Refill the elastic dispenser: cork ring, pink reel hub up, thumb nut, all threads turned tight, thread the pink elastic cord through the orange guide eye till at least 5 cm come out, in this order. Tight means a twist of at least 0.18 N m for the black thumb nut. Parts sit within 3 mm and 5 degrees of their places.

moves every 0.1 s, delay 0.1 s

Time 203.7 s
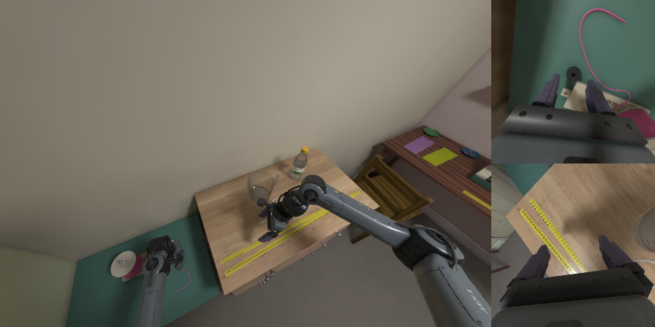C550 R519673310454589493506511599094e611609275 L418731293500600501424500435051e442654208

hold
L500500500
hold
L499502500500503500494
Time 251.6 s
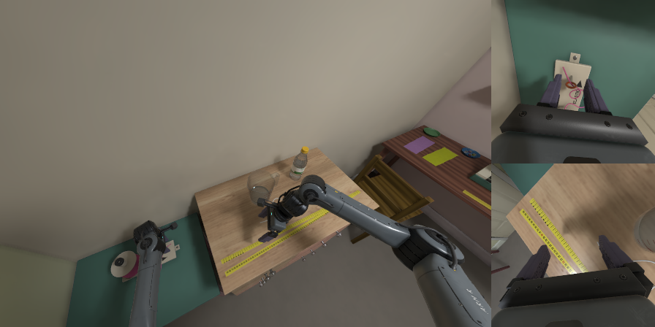C550 R519674310454589493506511599094e611609275 L403722303500600500543500410044e439649223

L496519510
L497525508
L499528503
L500526500
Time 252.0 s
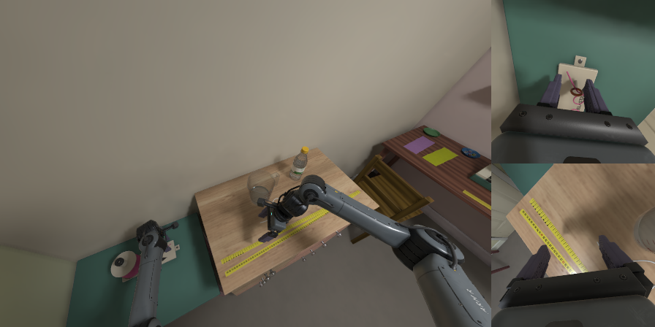C550 R519673310454589493506511599094e611609275 L402730306500600500543500410041e438646229

L500520500
L500511500
hold
hold
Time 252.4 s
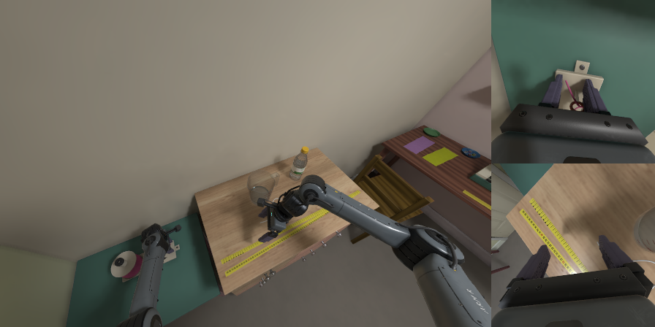C550 R519674310454589493506511599094e611609275 L402739306500600500543500410041e437644233

L500500500500500500460
hold
hold
hold
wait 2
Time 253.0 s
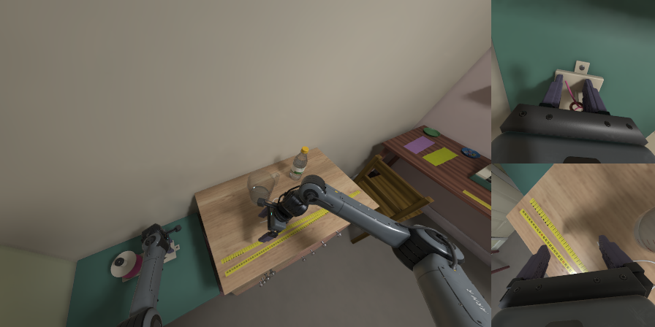C550 R519674310454589493506511599094e611609275 L402739306500600500543500410032e437644233

hold
hold
L502500501
L511498503
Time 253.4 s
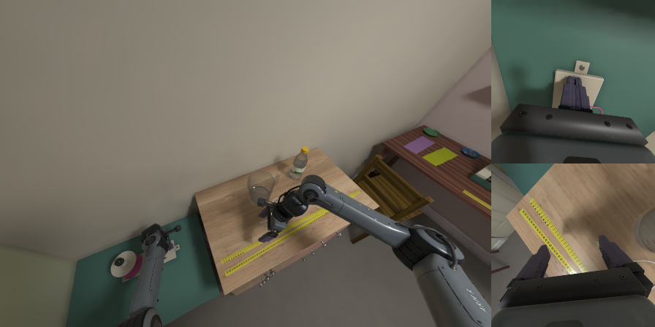C550 R519674310454589493506511599094e611609275 L402739306500600500543500410003e437644233

L521495506
L530496509
L534499510
L529503509
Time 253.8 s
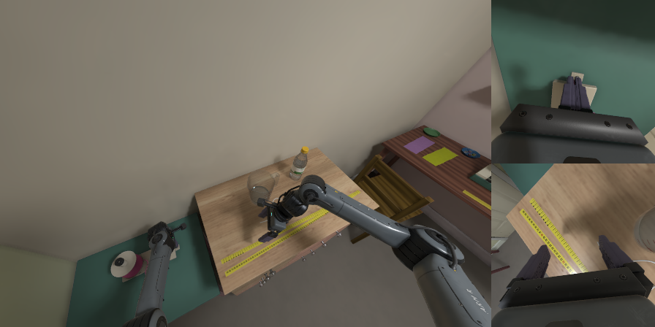C550 R519674310454589493506511599094e611609275 L411737309500600500543500410003e441645233

L522506506
L512504503
hold
hold
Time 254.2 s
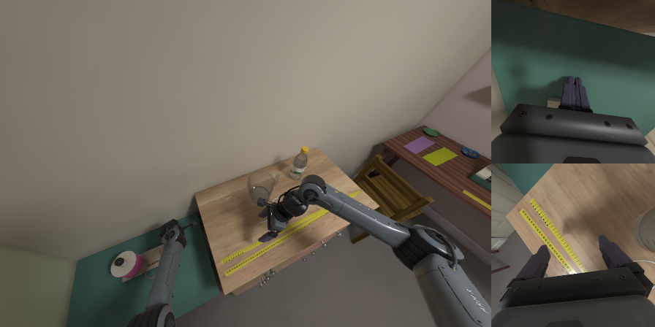C550 R519674310454589493506511599094e611609275 L421739312500600500543500410003e445643235

L499500500
hold
hold
L500500500500500500523
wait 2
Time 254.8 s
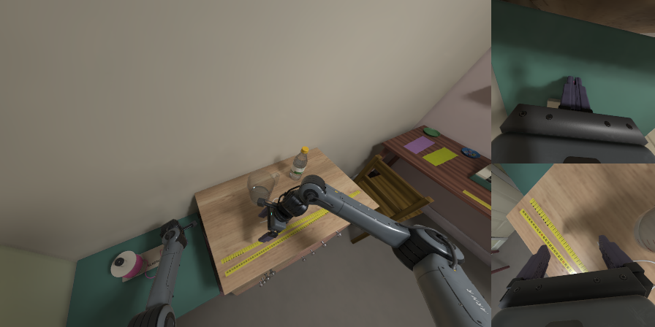C550 R519674310454589493506511599094e611609275 L420739312500600500543500410003e445643235

hold
hold
hold
L499498500500500500535
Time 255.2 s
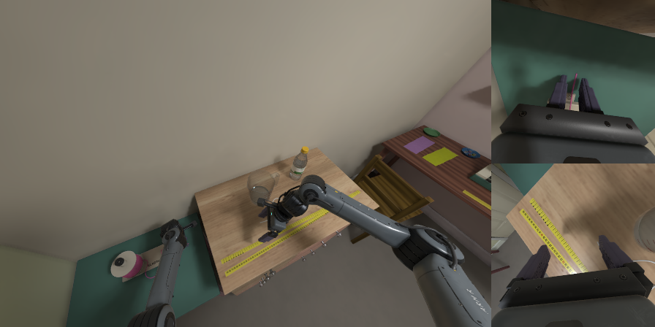C550 R519674310454589493506511599094e611609275 L420739312500600500543500410026e445643235

L498490499
L496480498
L495468497
L492459497
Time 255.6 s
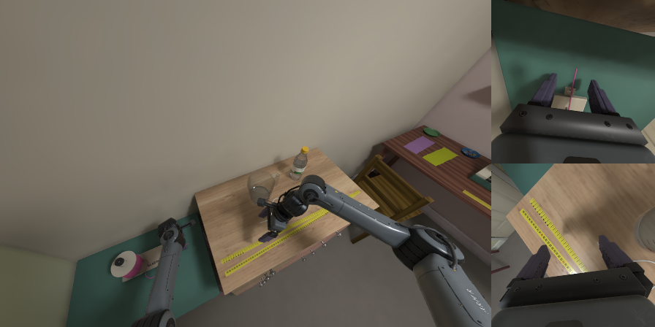C550 R519674310454589493506511599094e611609275 L419732311500600500543500410061e445645233

L490457496
L489460495
L490469495
L493478497
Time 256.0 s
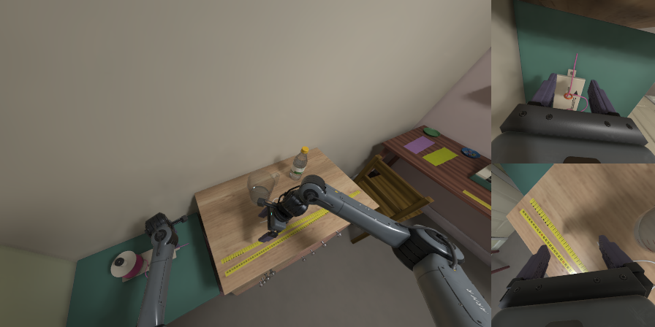C550 R519674310454589493506511599094e611609275 L415714309500600500543500410061e442648226

L497489498
hold
hold
hold
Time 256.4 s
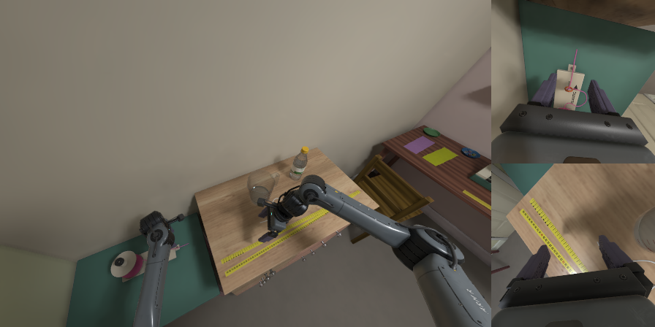C550 R519674310454589493506511599094e611609275 L414710308500600500543500410061e440649224

hold
hold
hold
hold
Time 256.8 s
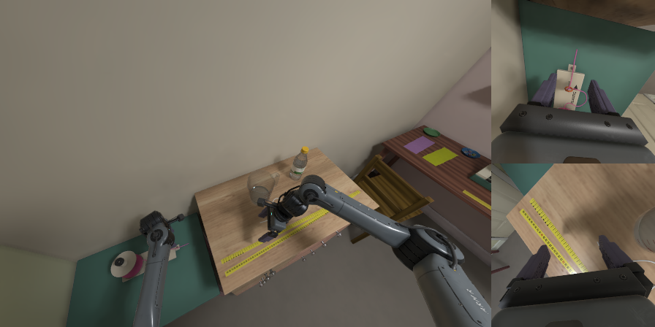C550 R519674310454589493506511599094e611609275 L414710308500600500543500410061e440649224

hold
hold
hold
hold
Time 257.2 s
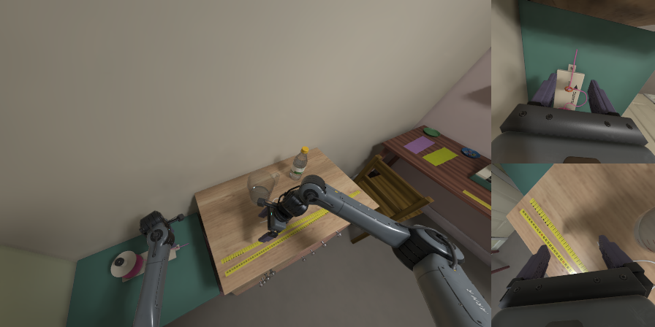C550 R519674310454589493506511599094e611609275 L414710308500600500543500410061e440649224

done
